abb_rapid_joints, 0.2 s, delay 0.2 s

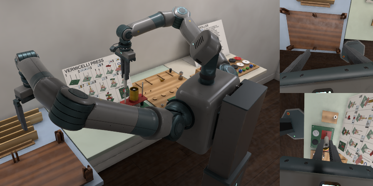R joints 118 22 -105 101 -65 82 -4, 562 -56 263, -1 0 -100, 98 -22 -1, 19. L joints -16 123 20 97 122 -88 17, 501 520 340, 0 0 -100, 0 -100 0, 128. Torso joints 677. Base. Camera -373 969 1080, 52 -65 -56, -77 -64 3
T_ROB_R: MoveAbsJ [117.6,22.1,-104.5,100.7,-65.2,82.4,-3.7], vmax, fine, tool0;
T_ROB_R: g_MoveTo 19.5;
T_ROB_L: MoveAbsJ [-15.9,123.2,20.5,97.3,121.7,-87.5,17.3], vmax, fine, tool0;
T_ROB_L: g_MoveTo 128.0;
Set_torso [676.9];
Set_base [0.0,0.0,0.0];

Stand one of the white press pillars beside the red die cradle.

T_ROB_R: MoveAbsJ [117.2,22.1,-106.2,101.5,-65.9,80.5,-3.5], vmax, fine, tool0;
T_ROB_R: g_MoveTo 11.5;
